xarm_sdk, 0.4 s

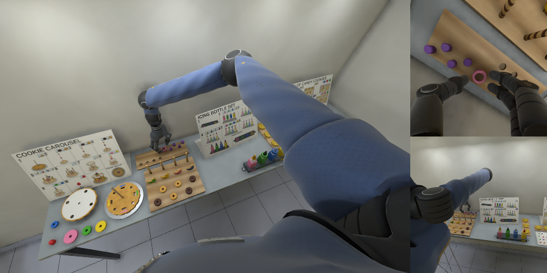R 789 85 59, 0 0 -100, -63 77 0, 40, tips 0 -32 177, 15 31 178, -15 31 178. Base. Head -15 50. Camera 140 -16 886, 61 -17 -77, -26 -97 0
arm.set_servo_cartesian([789.2, 84.9, 58.5, 179.9, 0.1, -140.8])
arm.set_gripper_position(225)
arm.move_thumb(0.0, -32.1, 176.7)
arm.move_index(15.2, 30.8, 178.1)
arm.move_middle(-15.2, 30.7, 178.5)
base.move(0.0, 0.0, 0.0)
head.move(-14.9, 50.1)

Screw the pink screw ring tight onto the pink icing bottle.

arm.set_servo_cartesian([790.1, 84.2, 36.7, 179.9, 0.2, -140.8])
arm.set_gripper_position(196)
arm.move_thumb(0.0, -27.1, 176.7)
arm.move_index(15.2, 26.8, 178.1)
arm.move_middle(-15.2, 25.7, 178.5)
head.move(-14.7, 50.1)
